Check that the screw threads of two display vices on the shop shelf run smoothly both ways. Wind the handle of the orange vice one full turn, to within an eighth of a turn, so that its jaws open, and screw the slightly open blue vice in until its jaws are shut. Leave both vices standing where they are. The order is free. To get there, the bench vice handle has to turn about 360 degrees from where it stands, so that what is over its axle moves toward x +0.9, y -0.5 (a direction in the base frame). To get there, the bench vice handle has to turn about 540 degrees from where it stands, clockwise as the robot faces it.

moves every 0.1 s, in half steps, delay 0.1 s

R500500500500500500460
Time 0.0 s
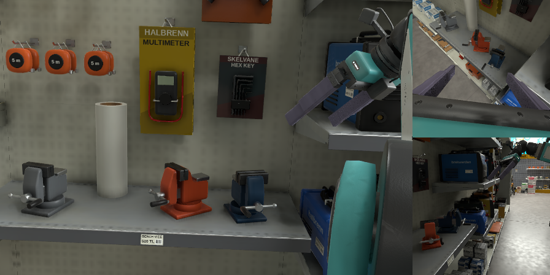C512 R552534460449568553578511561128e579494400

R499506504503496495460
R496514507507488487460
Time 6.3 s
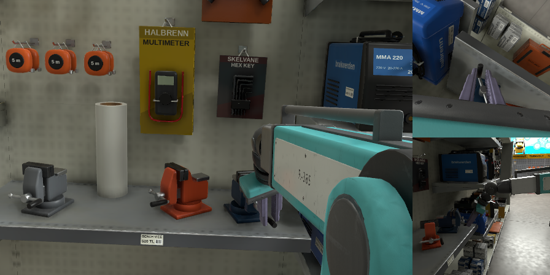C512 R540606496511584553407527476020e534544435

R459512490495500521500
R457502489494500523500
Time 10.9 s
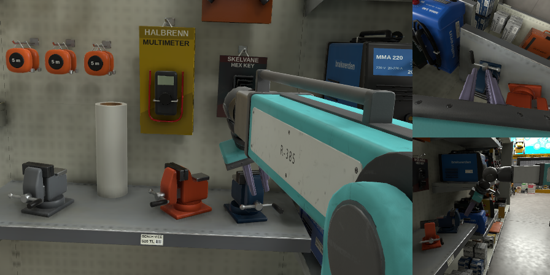C512 R528583495524582552404528500020e514525435

R394494502502540523500
R394498502504540524500
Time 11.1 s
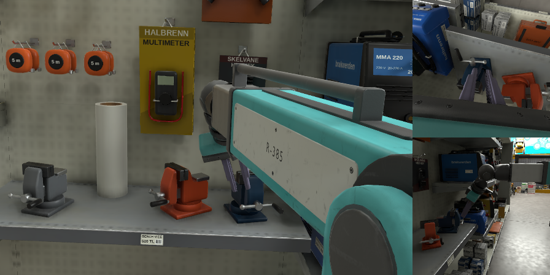C512 R517582496525584549403520514020e504523438

R392500502505542522500
R395502500505542520500
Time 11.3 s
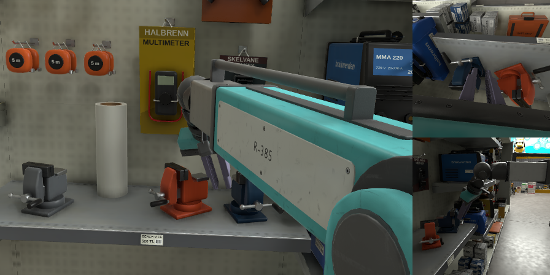C512 R506582496525585546405512529020e494523440

R395504500506542518500
R395506498506544518500
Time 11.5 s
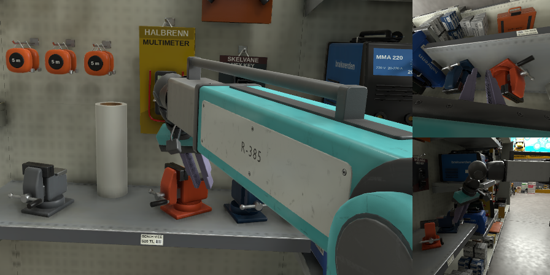C512 R498582495526586545409507540020e488522441

R396510496508546517500
R398514497510544517500
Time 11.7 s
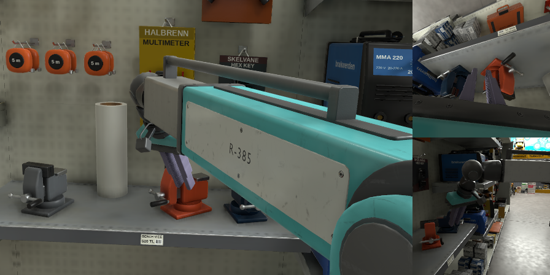C512 R486583495528586542416501554020e477523443

R413520501511540515500
R434526506507536512500
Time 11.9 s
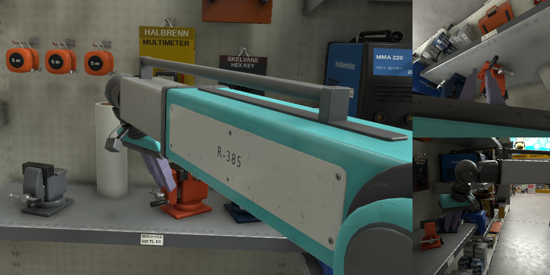C512 R473584495530587540429492570020e462525445

R466528510504524507500
R493522513503512505500
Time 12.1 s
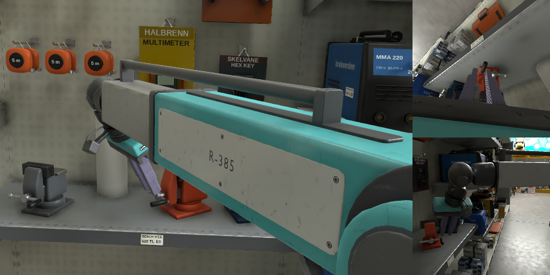C512 R468587495531587539437489577020e459526446

R504512507
hold
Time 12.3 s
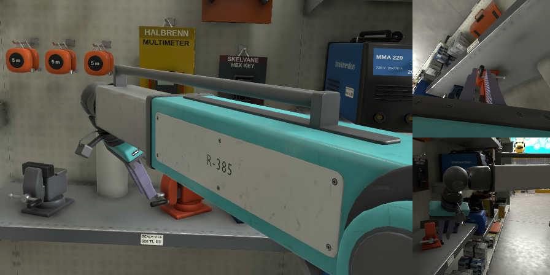C512 R467590497532587538441487580020e458528448

R500500500500500500500
hold
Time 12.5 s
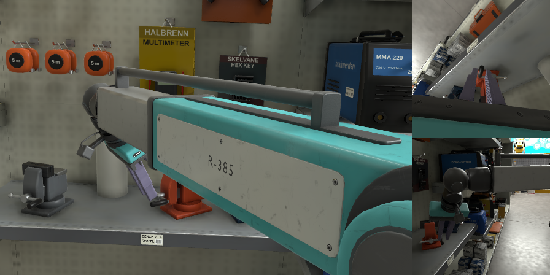C512 R467590497532587538441486580020e458528448

hold
R506516508
R513532516
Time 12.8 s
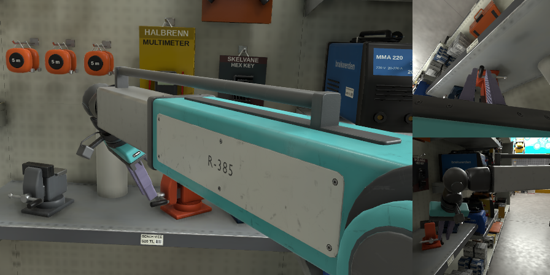C512 R467590497532587538441486580020e458528448

R515544520
R515544520
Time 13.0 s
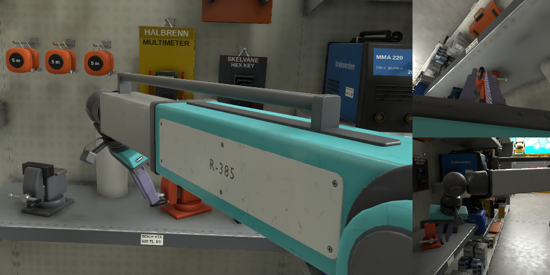C512 R469594499532587538441487580020e459531450

R514538516
R512528511
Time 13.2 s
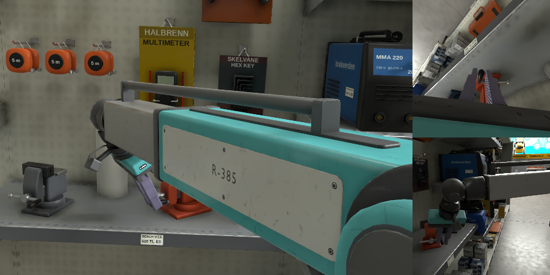C512 R471600501532587538441487580020e461537453

R504506509
R498488508
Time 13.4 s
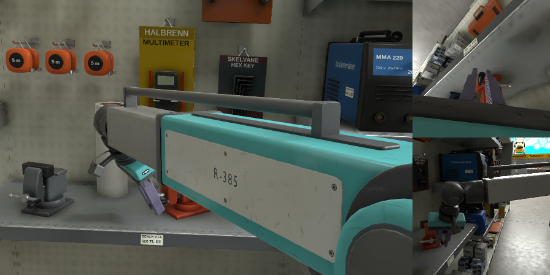C512 R472601502532587538441486580020e461538454

R495470505
R495458505
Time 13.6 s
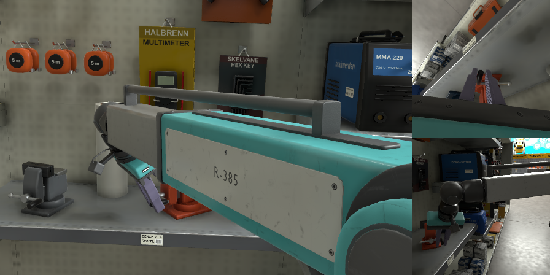C512 R471598503532587538441487580020e461536454

R489454512499500498500
R485456517
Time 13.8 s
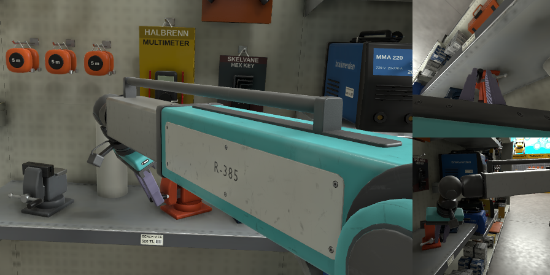C512 R471594503533587537442488580020e460532455

R481458526497500497500
R478464530495500497500
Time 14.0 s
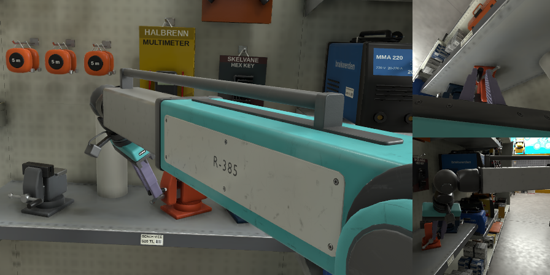C512 R469589506534587536442489580020e457528459

R475474533500500500500
R475484533507500504500
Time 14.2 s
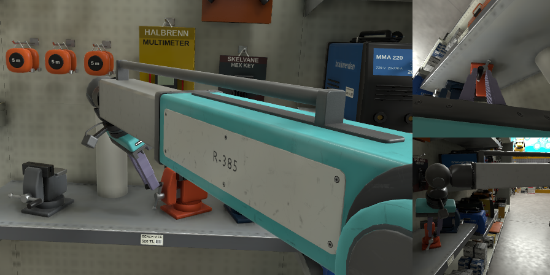C512 R466586509534587535442490581020e454525463

R473494534512500509500
R472504536517498513500
